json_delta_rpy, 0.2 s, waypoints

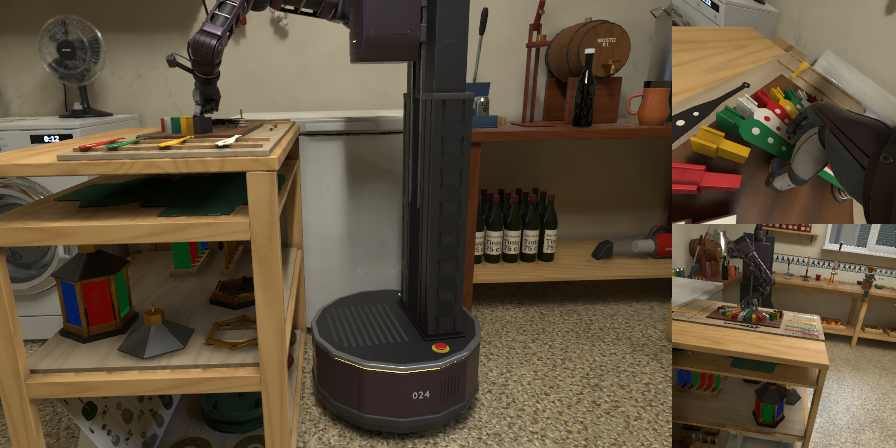R 535 3 874, 22 -1 -97, -6 -100 0, 25, tips 13 13 90, 14 65 92, 5 37 62, -8 34 55, -18 33 50. Base. Camera 394 1331 944, -15 -95 -27, -99 17 -2

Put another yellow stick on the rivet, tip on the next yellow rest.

{"arm": {"position": {"x": 0.0, "y": -0.1, "z": 6.4}, "thumb": {"thumb_x": -0.1, "thumb_y": 0.0, "thumb_z": 0.0}, "index": {"index_x": 0.0, "index_y": 0.1, "index_z": 0.0}, "middle": {"middle_x": 0.0, "middle_y": 0.0, "middle_z": -0.3}, "ring": {"ring_x": 0.0, "ring_y": 0.0, "ring_z": 0.1}, "little": {"little_x": 0.3, "little_y": -0.2, "little_z": -0.5}}}
